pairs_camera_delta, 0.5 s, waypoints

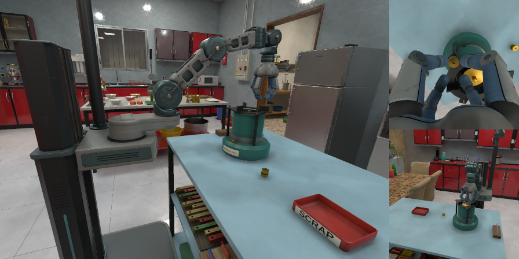R 337 -163 905, -2 96 29, -78 16 -60, 38, tips 0 -29 158, 29 0 157, 0 29 157, -28 0 157. Base. Camera 374, 2 -96 -29

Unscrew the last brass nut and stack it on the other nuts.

position x=-1 y=+34 z=+12 rotation rx=+0.0 ry=-0.1 rz=+0.0 grip=+1 thumb thumb_x=+0 thumb_y=+0 thumb_z=+0 index index_x=+0 index_y=+0 index_z=+0 middle middle_x=+0 middle_y=+0 middle_z=+0 ring ring_x=+0 ring_y=+0 ring_z=+0 | base forward=+0 left=+0 turn_left=+0.0
